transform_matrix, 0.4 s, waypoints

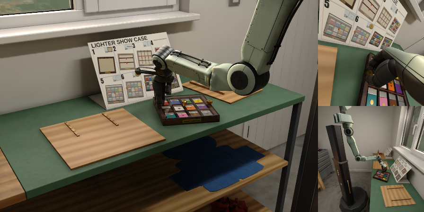R 441 -398 50, 0 0 -100, 4 -100 0, 15, tips 19 39 148, 31 74 150, 8 73 149, -13 52 67. Base. Camera 339 965 629, 7 -91 -40, -100 -8 1
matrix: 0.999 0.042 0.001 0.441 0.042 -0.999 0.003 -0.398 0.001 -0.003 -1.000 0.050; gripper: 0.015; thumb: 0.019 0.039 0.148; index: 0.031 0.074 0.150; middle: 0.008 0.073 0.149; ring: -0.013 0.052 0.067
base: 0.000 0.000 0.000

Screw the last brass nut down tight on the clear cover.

matrix: 0.843 -0.539 -0.005 0.443 -0.539 -0.843 0.004 -0.399 -0.006 -0.001 -1.000 0.051; gripper: 0.001; thumb: 0.022 0.050 0.145; index: 0.030 0.067 0.148; middle: 0.008 0.068 0.147; ring: -0.013 0.051 0.067
